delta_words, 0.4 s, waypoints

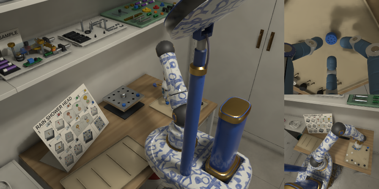R 154 1060 1416, 0 100 0, 38 0 92, 33, tips 0 -25 147, 21 12 146, -21 12 147. Base. Camera 1118, -1 59 81, 100 2 0

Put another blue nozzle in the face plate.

R left 1 down 31 near 1 tipaway 0 close 8t500506500i496498500m505497500 B500500500
